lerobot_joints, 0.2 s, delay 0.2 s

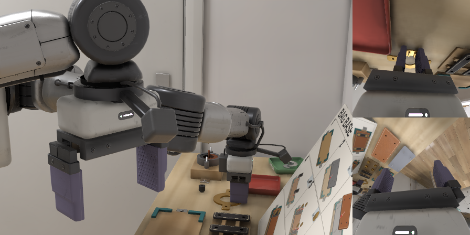R joints 101 4 -82 65 -83 103 -118, 582 39 268, 0 0 -100, 0 -100 0, 94. L joints 89 2 105 110 97 76 102, 317 579 16, 0 0 -100, 58 -82 0, 24. Torso joints 360. Base. Camera 979 -241 473, -71 66 -25, 68 73 0
{"right_j1.pos": 101.3, "right_j2.pos": 3.8, "right_j3.pos": -81.9, "right_j4.pos": 64.7, "right_j5.pos": -83.4, "right_j6.pos": 102.7, "right_j7.pos": -117.5, "right_grip.pos": 100, "left_j1.pos": 88.6, "left_j2.pos": 1.9, "left_j3.pos": 105.5, "left_j4.pos": 110.3, "left_j5.pos": 96.9, "left_j6.pos": 76.1, "left_j7.pos": 101.9, "left_grip.pos": 25, "t1.pos": 360.3, "forward.pos": 0.0, "left.pos": 0.0, "turn_left.pos": 0.0}

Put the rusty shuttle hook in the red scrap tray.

{"right_j1.pos": 101.3, "right_j2.pos": 3.7, "right_j3.pos": -81.9, "right_j4.pos": 64.7, "right_j5.pos": -83.4, "right_j6.pos": 102.7, "right_j7.pos": -117.5, "right_grip.pos": 100, "left_j1.pos": 91.9, "left_j2.pos": 3.0, "left_j3.pos": 101.3, "left_j4.pos": 112.7, "left_j5.pos": 92.7, "left_j6.pos": 78.7, "left_j7.pos": 99.4, "left_grip.pos": 25, "t1.pos": 360.3, "forward.pos": 0.0, "left.pos": -0.1, "turn_left.pos": 0.0}
